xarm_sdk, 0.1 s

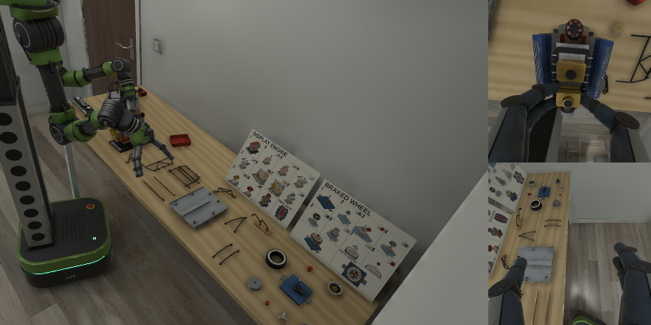R 399 -606 341, 31 -57 -77, -88 -47 -1, 126, tips 0 -75 146, 12 74 147, -12 74 147. L 388 25 193, -8 -1 -100, 36 -93 -2, 27, tips 0 21 143, 12 -24 146, -12 -23 146. Base. Camera 185 -1602 1153, 40 69 -60, 91 -39 16
right.set_servo_cartesian([398.6, -605.5, 341.0, -179.6, -40.0, -62.2])
right.set_gripper_position(850)
right.move_thumb(0.0, -74.9, 145.6)
right.move_index(11.5, 73.7, 146.7)
right.move_middle(-11.5, 73.7, 146.7)
left.set_servo_cartesian([388.3, 24.6, 192.8, -178.8, 4.3, 21.0])
left.set_gripper_position(184)
left.move_thumb(0.0, 21.0, 143.0)
left.move_index(11.5, -23.8, 145.8)
left.move_middle(-11.5, -23.0, 145.9)
base.move(0.0, 0.0, 0.0)

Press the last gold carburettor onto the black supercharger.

right.set_servo_cartesian([399.8, -605.6, 341.1, -179.7, -40.0, -62.1])
right.move_thumb(0.0, -74.8, 145.6)
right.move_index(11.5, 73.6, 146.8)
right.move_middle(-11.5, 73.6, 146.8)
left.set_servo_cartesian([387.4, 26.3, 190.6, -178.6, 4.7, 21.0])
left.set_gripper_position(85)
left.move_thumb(0.0, -2.2, 133.4)
left.move_index(11.5, -2.3, 139.1)
left.move_middle(-11.5, -0.4, 138.4)
base.move(0.1, 0.0, 0.0)
